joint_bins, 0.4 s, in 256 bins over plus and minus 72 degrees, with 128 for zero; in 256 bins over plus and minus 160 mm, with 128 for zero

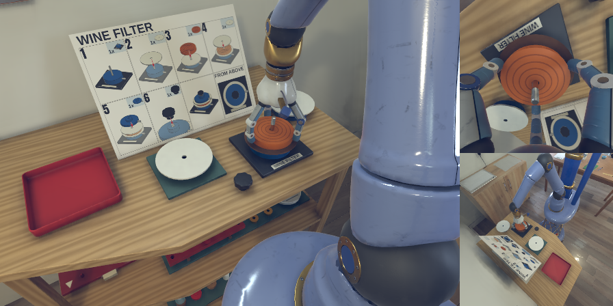R joints 34 24 3 113 -2 43 -53, 422 -213 64, 1 0 -100, 92 40 1, 107, tips 0 -64 147, 53 30 147, -52 29 147. Torso joints 454. Base. Camera 64 228 526, 54 -46 -70, -65 -76 0

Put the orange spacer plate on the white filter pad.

128 127 128 128 128 129 128 157 128 139 127 115 121 126 141 120 126 128 128 128 128
